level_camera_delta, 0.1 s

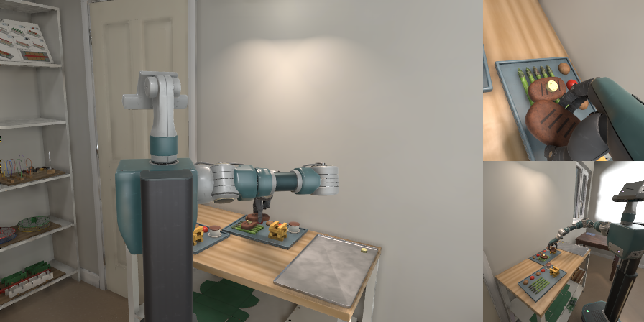R 90 581 1491, -2 100 1, -13 -2 99, 51, tips 16 12 124, 23 78 125, 7 78 125, -10 42 56, -22 42 51. Base. Camera 691, 1 22 98, 100 -3 0

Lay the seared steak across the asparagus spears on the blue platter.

R430500509500481500485t500508499i500496499m500495499r500500500l500500500 B500500500
